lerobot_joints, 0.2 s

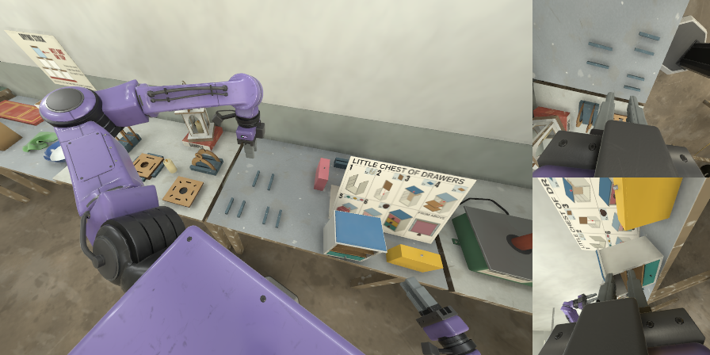R joints 150 87 -28 112 57 -48 -63, 393 -297 142, 65 73 -23, -20 -13 -97, 22. L joints 137 71 47 117 -44 -104 4, 437 319 327, 1 0 -100, -93 -37 -1, 24. Torso joints 825. Base. Camera 110 39 771, 48 32 -81, 55 -83 0
{"right_j1.pos": 149.6, "right_j2.pos": 87.0, "right_j3.pos": -28.1, "right_j4.pos": 111.7, "right_j5.pos": 56.8, "right_j6.pos": -48.4, "right_j7.pos": -62.8, "right_grip.pos": 24, "left_j1.pos": 137.0, "left_j2.pos": 71.2, "left_j3.pos": 47.3, "left_j4.pos": 117.3, "left_j5.pos": -44.4, "left_j6.pos": -103.7, "left_j7.pos": 4.3, "left_grip.pos": 25, "t1.pos": 825.4, "forward.pos": 0.0, "left.pos": 0.0, "turn_left.pos": 0.0}

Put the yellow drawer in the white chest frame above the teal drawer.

{"right_j1.pos": 143.9, "right_j2.pos": 57.7, "right_j3.pos": -21.1, "right_j4.pos": 109.7, "right_j5.pos": 54.3, "right_j6.pos": -42.9, "right_j7.pos": -33.9, "right_grip.pos": 24, "left_j1.pos": 137.0, "left_j2.pos": 71.3, "left_j3.pos": 47.3, "left_j4.pos": 117.2, "left_j5.pos": -44.3, "left_j6.pos": -103.8, "left_j7.pos": 4.2, "left_grip.pos": 25, "t1.pos": 825.2, "forward.pos": 0.0, "left.pos": 0.0, "turn_left.pos": 0.0}
